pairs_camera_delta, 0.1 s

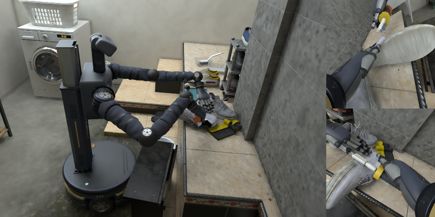R 195 59 1446, -15 62 77, 99 9 12, 0, tips 65 96 79, 22 51 88, 5 47 83, -12 44 78, -29 46 70. L 244 3 1624, -8 92 37, -38 -37 85, 29, tips 56 -104 74, 27 -143 97, 4 -153 102, -18 -145 97, -40 -122 85. Base. Camera 1564, 6 -85 -53

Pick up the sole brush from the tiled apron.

R: position x=+11 y=+3 z=+1 rotation rx=-0.5 ry=-0.4 rz=+0.5 thumb thumb_x=-1 thumb_y=-1 thumb_z=+1 index index_x=+0 index_y=-2 index_z=-4 middle middle_x=+0 middle_y=-1 middle_z=-6 ring ring_x=+0 ring_y=+0 ring_z=-4 little little_x=+0 little_y=+0 little_z=-1 | L: position x=-1 y=+9 z=+6 rotation rx=+2.7 ry=-0.2 rz=+0.6 grip=+1 thumb thumb_x=+0 thumb_y=+3 thumb_z=+4 index index_x=-2 index_y=+3 index_z=+4 middle middle_x=+0 middle_y=+1 middle_z=+2 ring ring_x=+0 ring_y=+5 ring_z=+5 little little_x=+0 little_y=+0 little_z=+0 | base forward=+0 left=+0 turn_left=+0.0
